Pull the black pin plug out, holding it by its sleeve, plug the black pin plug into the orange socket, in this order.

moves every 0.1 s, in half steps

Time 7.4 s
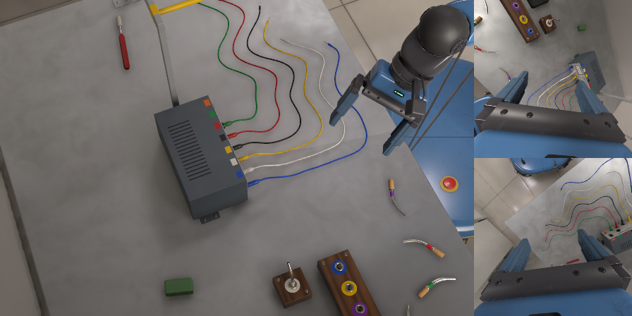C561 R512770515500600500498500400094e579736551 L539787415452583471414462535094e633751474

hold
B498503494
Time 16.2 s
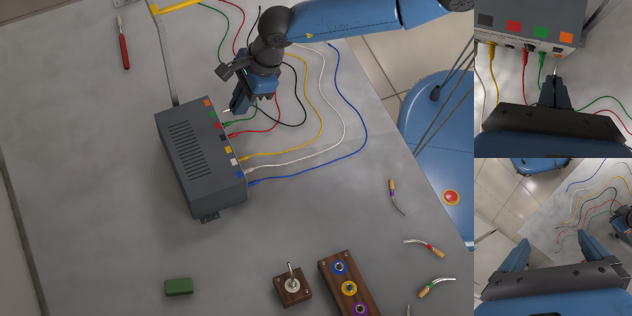C561 R519770524500600500481500402094e591736547 L486832458465593486463500593007e578743460

hold
L502498499
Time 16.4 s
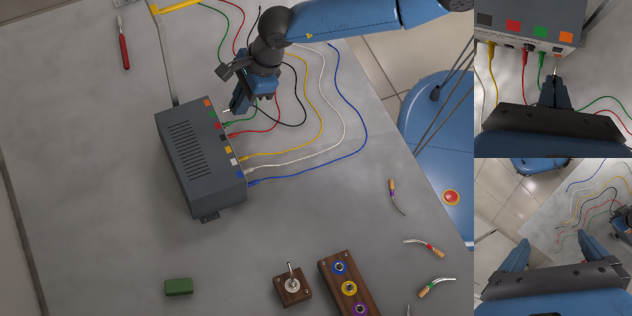C561 R519770524500600500481500402094e591736547 L486832458465593486463500593007e578743460

L499498498501500497500
L495500497505500488500
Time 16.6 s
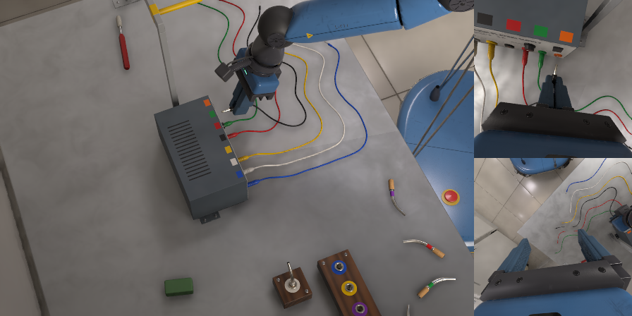C561 R519770524500600500481500402094e591736547 L486831458466593486463500593007e578742460

L490500495508500479500
L490498495507500483500
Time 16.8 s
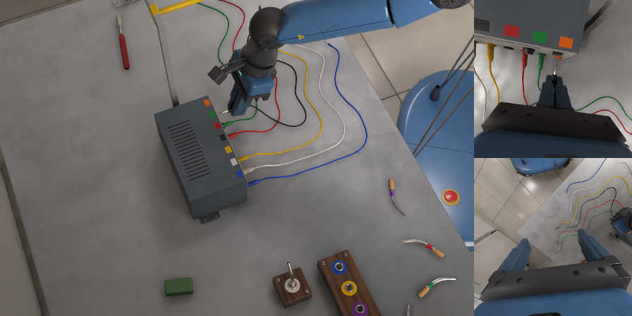C561 R519770524500600500481500402094e591736547 L485832457473596489463500593007e571739460

L491498497
L495498497
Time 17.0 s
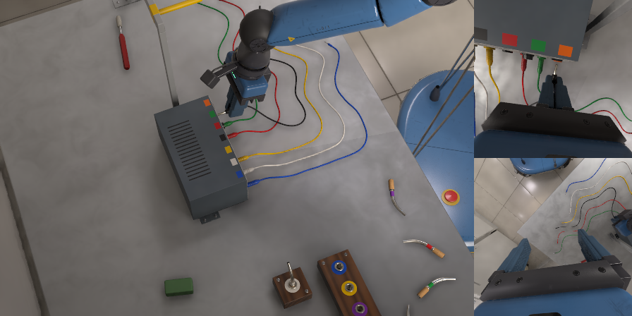C561 R518770524500600500481500402094e591736547 L483832457476597490463500593007e568737459

L496498499500500500500
L495498497
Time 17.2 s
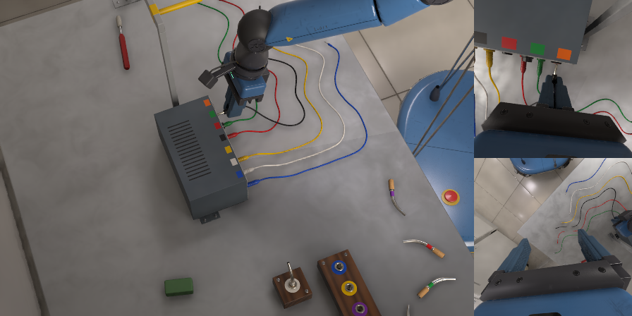C561 R518770524500600500481500402094e591736547 L483832457476597490463500593007e567736459

L492498496
hold
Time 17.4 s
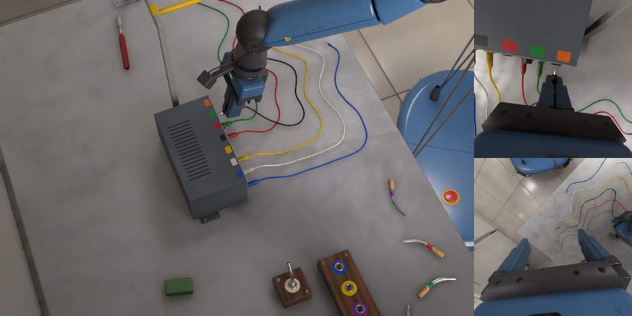C561 R519770524500600500481500402094e591736547 L482831456476597491463500593007e566735459

hold
hold
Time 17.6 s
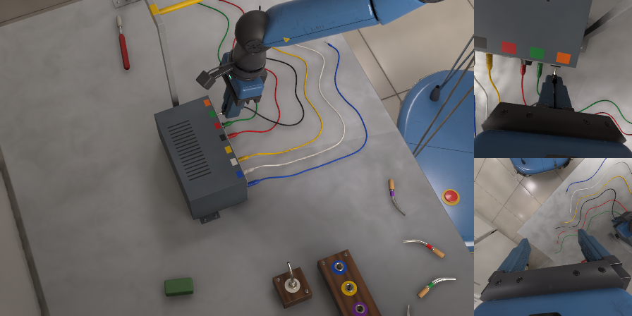C561 R519770524500600500481500402094e591736547 L482831456476597491463500593007e565735459

hold
L492498496
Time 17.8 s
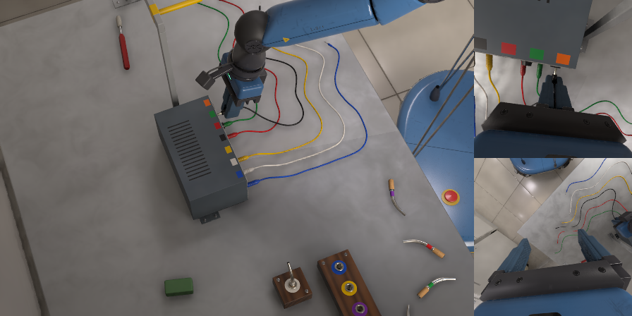C561 R518770524500600500481500402094e591736547 L482831456476597490463500593007e566735459

L485498494
L480496492
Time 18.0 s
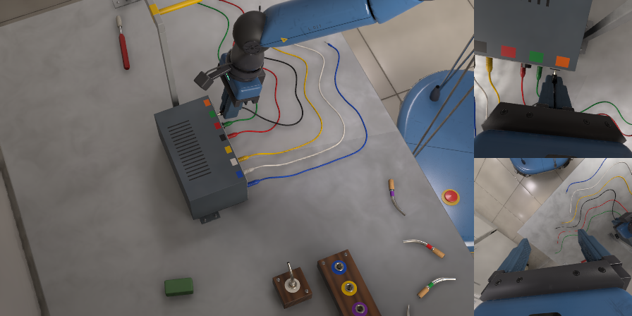C561 R519770524500600500480500402094e591736547 L481831456477597491463500593007e563733459

L476494491
L478492490
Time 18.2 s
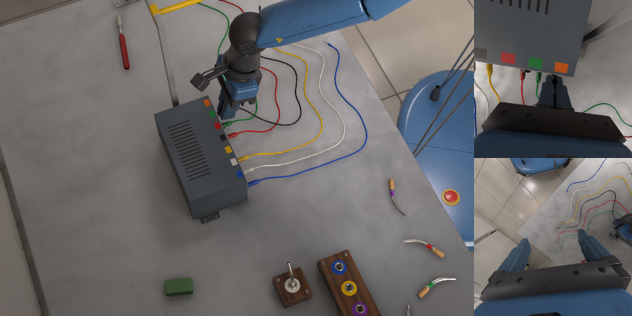C561 R519770524500600500480500402094e591736547 L480831455477597491463500593007e559730459

L478492490
L478494490
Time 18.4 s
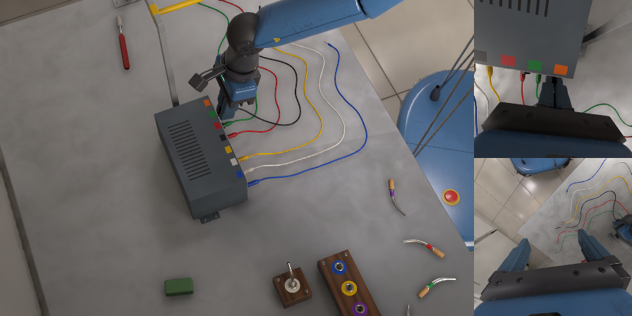C561 R519770524500600500480500402094e591736547 L479831455478597491463500593007e557729459

L479496492
L480500492
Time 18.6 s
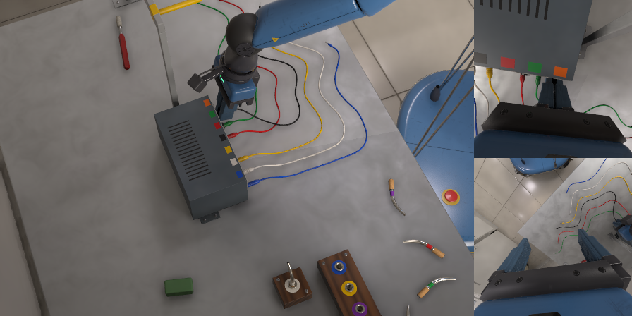C561 R519770524500600500480500402094e591736547 L478831455478597491463500593007e555727458

L485502494
L491502497
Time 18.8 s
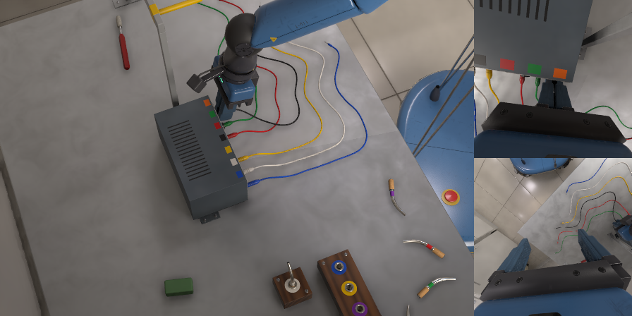C561 R519769524500600500481500402094e591736547 L478832455477597491463500593007e552724459

L500498500
L503498501
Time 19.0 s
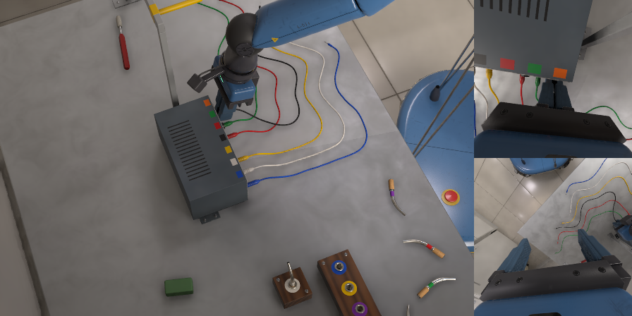C561 R519770524500600500481500402094e591736547 L478832455477597490463500593007e557729459

L504498501
L504498501
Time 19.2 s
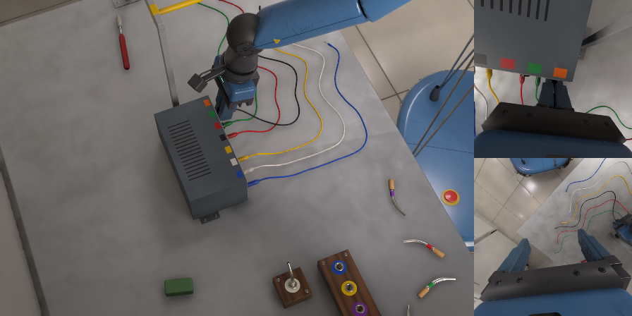C561 R518770523500600500481500402094e591736547 L478832455476597491463500593007e560731459

hold
hold
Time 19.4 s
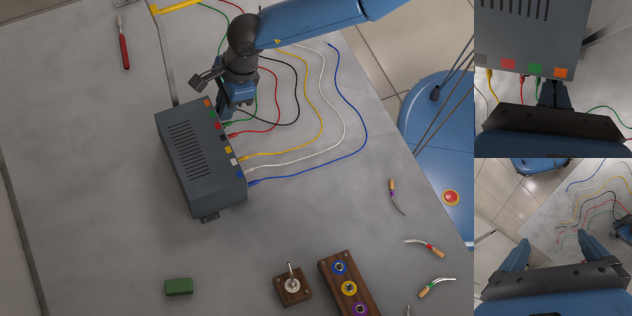C561 R518770523500600500481500402094e591736547 L478832455476597491463500593007e559731459

hold
L503498501
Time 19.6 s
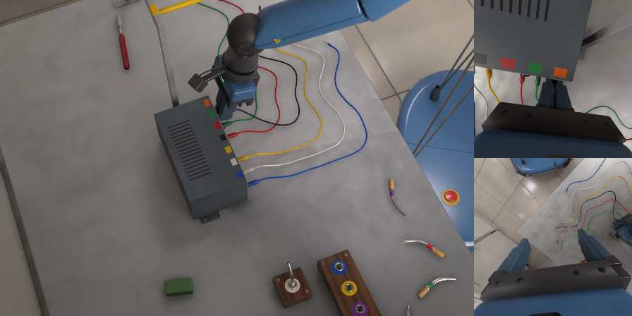C561 R518770524500600500481500402094e591736547 L478832455476597490463500593007e560731459

L502498499500500500510
hold
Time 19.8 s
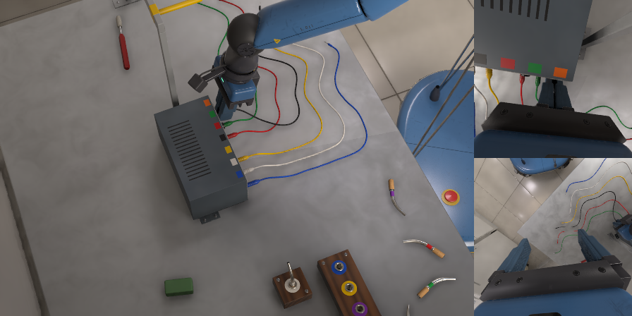C561 R519770524500600500481500402094e591736547 L478832455476597491463500593008e559730459

hold
hold
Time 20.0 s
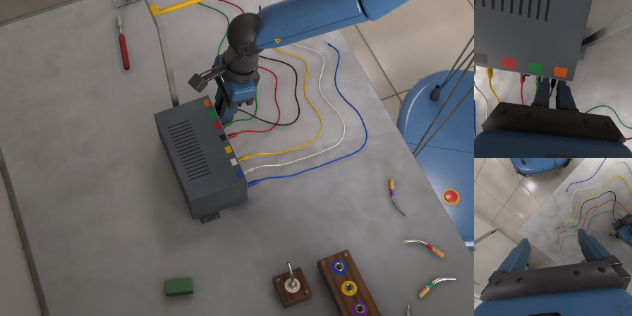C561 R519770524500600500481500402094e591736547 L478831455476597491463500593017e559730459

L502498499
L503486501499500503500
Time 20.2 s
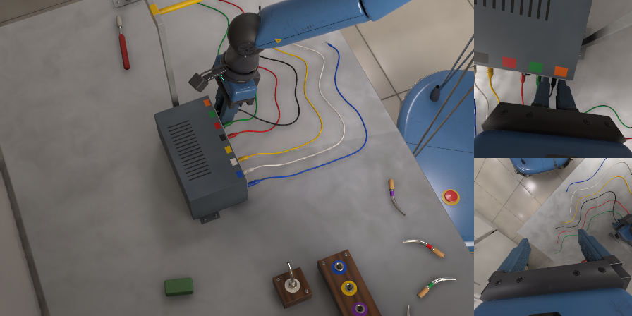C561 R519770524500600500481500402094e591736547 L479831455476597490463500593017e560731459

L508472504
L515458508497500505500
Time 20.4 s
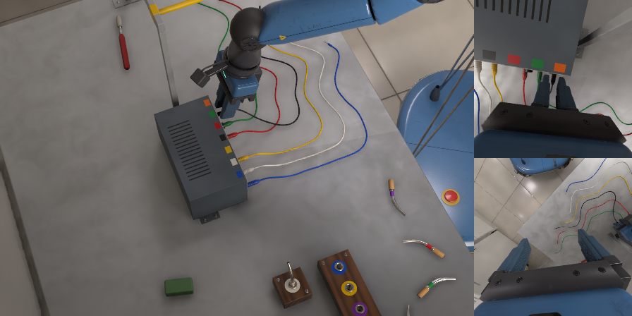C561 R518770524500600500481500402094e591736547 L479827455475596490463500593017e565735459

L522448510496500508540
L536442514495500510540
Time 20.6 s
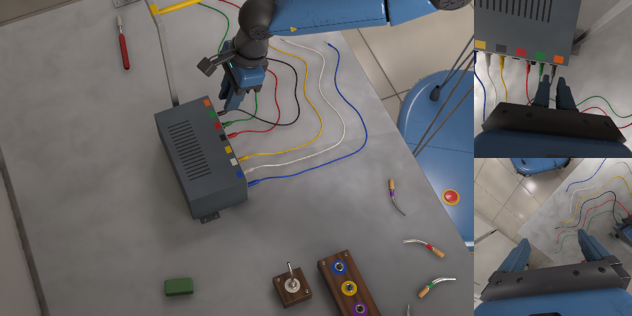C561 R519770524500600500481500402094e591736547 L482821456471595488463500593017e573740459

L546438519495500512540
L550440519497500511540
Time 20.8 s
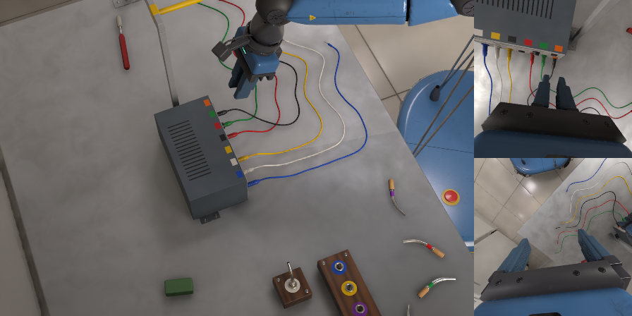C561 R519770524500600500481500402094e591736547 L488814459467593487463500593023e584745460

L545448517497500509540
L534460514496500506540
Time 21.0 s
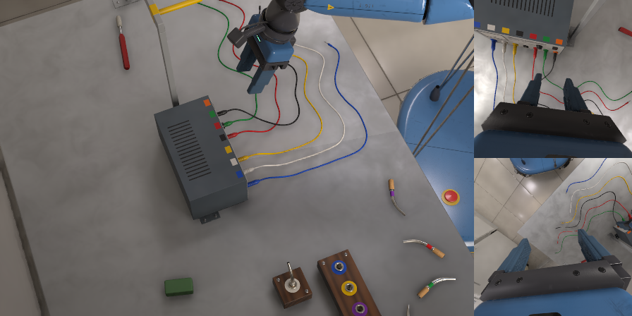C561 R519770524500600500481500402094e591736547 L493809460464592486463500593052e592748460

L523474512497500505540
L510486505499498503537
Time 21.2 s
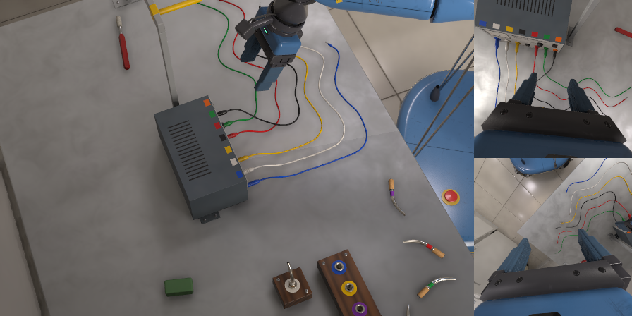C561 R519770524500600500481500402094e591736547 L495806461462591485463500593068e596749460

hold
L500500500500500500500
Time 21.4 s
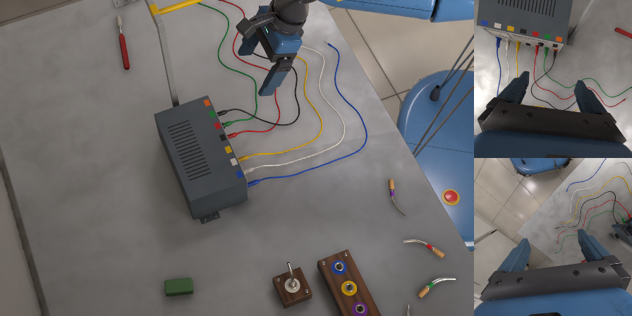C561 R519770524500600500481500402094e591736547 L495806461462591484462500593094e596749460

hold
hold
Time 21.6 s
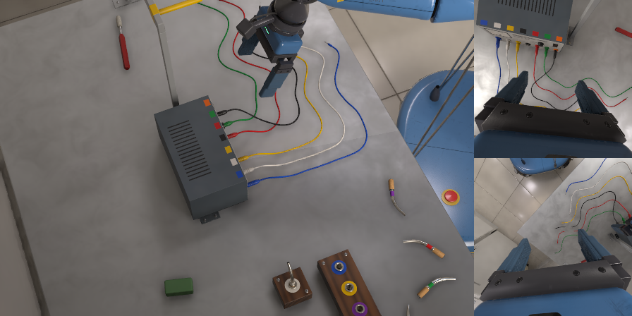C561 R518770524500600500481500402094e591736547 L495806461462591484462500593094e596749460

L500498500
hold
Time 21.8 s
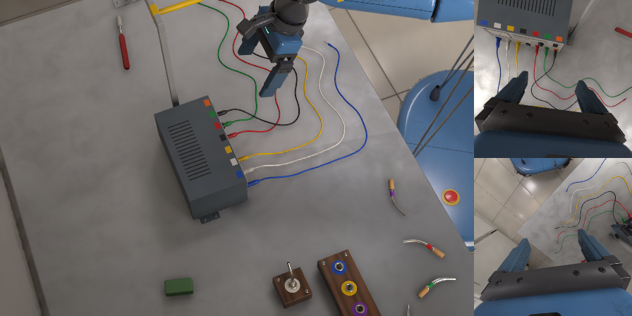C561 R519770524500600500481500402094e591736547 L495806461462591484462500593094e596749460

hold
hold
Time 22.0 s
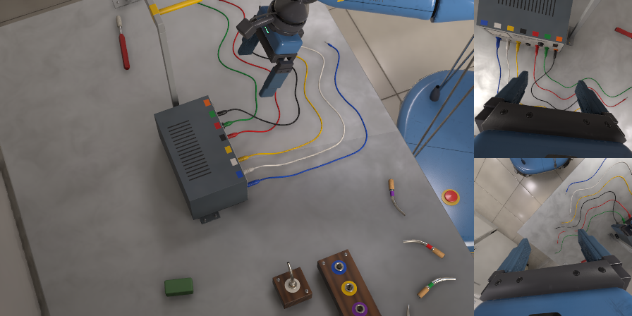C561 R519770524500600500481500402094e591736547 L495806461462591485462500593094e596749460

hold
hold
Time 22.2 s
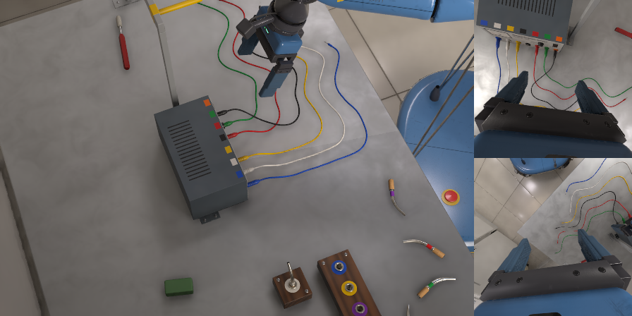C561 R519770524500600500481500402094e591736547 L495806461462591485462500593094e596749460

done
